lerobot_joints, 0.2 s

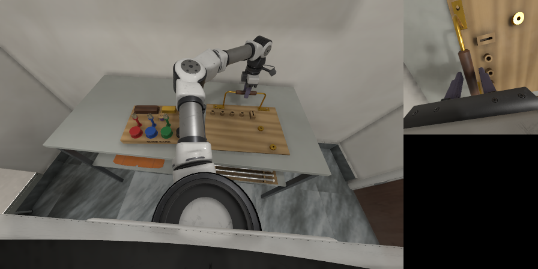R joints -16 101 99 68 76 86 40, 845 -192 122, 0 -1 -100, -100 1 0, 37. Torso joints 577. Base. Head 4 56. Camera 241 5 596, 56 4 -83, 7 -100 0
{"j1.pos": -16.2, "j2.pos": 101.0, "j3.pos": 98.6, "j4.pos": 68.0, "j5.pos": 76.3, "j6.pos": 86.0, "j7.pos": 39.9, "grip.pos": 34, "t1.pos": 576.8, "forward.pos": 0.0, "left.pos": 0.0, "turn_left.pos": 0.0, "pan.pos": 3.9, "tilt.pos": 56.0}

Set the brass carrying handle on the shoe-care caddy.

{"j1.pos": -16.2, "j2.pos": 101.0, "j3.pos": 98.6, "j4.pos": 68.0, "j5.pos": 76.3, "j6.pos": 86.0, "j7.pos": 39.9, "grip.pos": 14, "t1.pos": 576.8, "forward.pos": -0.1, "left.pos": 0.0, "turn_left.pos": 0.0, "pan.pos": 3.9, "tilt.pos": 56.0}
